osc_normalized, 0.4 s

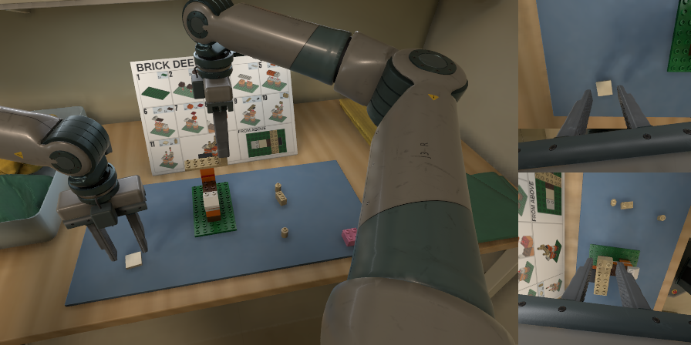R 650 -152 173, 0 1 -100, -100 -9 0, 44. L 480 48 53, 0 0 -100, 24 -97 0, 47. Camera 94 -183 585, 74 -7 -67, -10 -100 -1

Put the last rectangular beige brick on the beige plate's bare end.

[-0.108, -0.451, 0.045, -0.015, 0.005, -0.716, 0.32, -0.001, -0.001, 0.000, 0.000, 0.000, 0.000, 0.26]
